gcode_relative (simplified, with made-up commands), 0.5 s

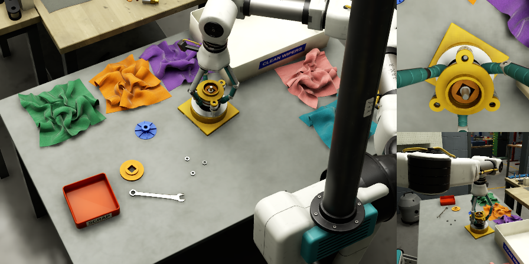R 642 -104 71, 0 0 -100, 28 -96 0, 55, tips 0 -32 199, 30 17 199, -32 18 199. Base. Camera -283 482 1468, 49 -30 -82, -45 -89 6

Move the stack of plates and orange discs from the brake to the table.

G91 G1 X0.4 Y-0.3 Z40.4 A0.0 B0.0 C0.0 S40.4
M100 (index) -0.5 1.1 0.1
M100 (middle) -0.7 0.9 1.0
